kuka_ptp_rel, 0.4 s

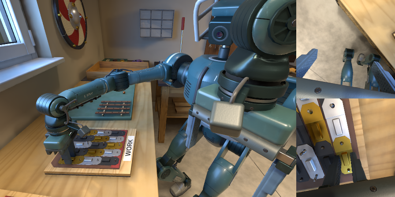R joints 86 12 -78 44 -100 95 -112, 621 -134 36, 0 1 -100, 59 81 0, 20. L joints 143 47 -120 99 -55 97 -135, 415 243 250, 0 0 -100, 0 -100 0, 110. Torso joints 243. Base. Camera 613 307 455, -52 -72 -46, -82 58 2

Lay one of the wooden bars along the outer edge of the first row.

R: PTP_REL {A1 0.59, A2 0.00, A3 0.13, A4 -0.01, A5 0.21, A6 0.59, A7 0.01}
R: GRIP(18.7)
